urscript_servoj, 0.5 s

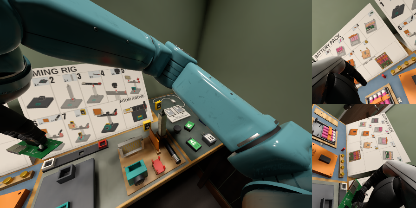R joints 127 10 -68 104 78 -95 52, 493 49 195, 9 -11 -99, 78 63 0, 10, tips 15 30 124, 15 66 125, 7 45 63. L joints 150 75 -85 121 95 -96 46, 480 327 216, 0 0 -100, -100 1 0, 29, tips 15 -16 125, 16 -77 126, 7 -44 74. Torso joints 96. Base. Head -39 34. Camera 241 -56 362, 64 -52 -56, -63 -78 0
servoj([2.2227, 0.1763, -1.1824, 1.8203, 1.3562, -1.6587, 0.9067]) # right
rq_move(227) # right
set_thumb([0.015, 0.030, 0.124]) # right
set_index([0.015, 0.066, 0.125]) # right
set_middle([0.007, 0.045, 0.063]) # right
servoj([2.6136, 1.3063, -1.4820, 2.1162, 1.6497, -1.6738, 0.8092]) # left
rq_move(177) # left
set_thumb([0.015, -0.016, 0.125]) # left
set_index([0.016, -0.077, 0.126]) # left
set_middle([0.007, -0.044, 0.074]) # left
set_torso([0.096])
set_base([0.000, 0.000, 0.0000])
set_head([-0.6830, 0.6002])

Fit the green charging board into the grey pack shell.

servoj([2.2226, 0.1754, -1.1814, 1.8201, 1.3557, -1.6590, 0.9061]) # right
rq_move(255) # right
set_thumb([0.016, 0.042, 0.121]) # right
set_index([0.017, 0.054, 0.122]) # right
servoj([2.6139, 1.3088, -1.4817, 2.1161, 1.6501, -1.6734, 0.8074]) # left
rq_move(179) # left
set_middle([0.007, -0.043, 0.073]) # left
set_base([0.001, 0.052, 0.0000])
